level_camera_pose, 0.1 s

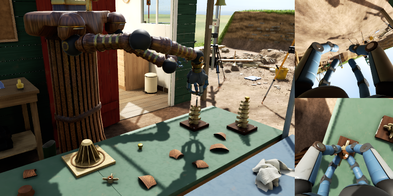R 335 514 1625, 16 89 42, 21 38 -90, 28, tips 0 -23 177, 22 -1 178, 0 25 177, -24 -1 178. L 328 465 2355, 62 64 45, -70 20 68, 48, tips 0 34 179, 34 0 179, 0 -34 179, -34 0 179. Base. Camera 769, 0 33 95, 100 0 0
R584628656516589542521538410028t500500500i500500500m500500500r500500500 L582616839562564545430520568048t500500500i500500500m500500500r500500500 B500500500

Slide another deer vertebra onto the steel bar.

R584630656514589544519541411013t499500500i493502497m499496498r508501496 L582616839562564545430520568049r501500500
